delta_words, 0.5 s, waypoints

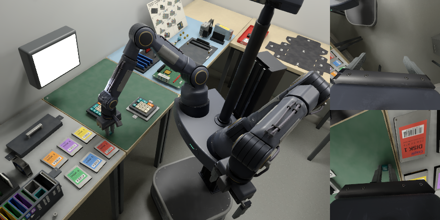R -159 1040 835, 0 100 0, -71 0 -70, 17. L 255 697 353, 0 100 0, 42 0 -91, 110. Base. Camera 1054, 8 71 70, 99 -11 0

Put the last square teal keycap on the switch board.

R right 8 up 42 away 15 cw 5 close 5 L right 0 B500500500
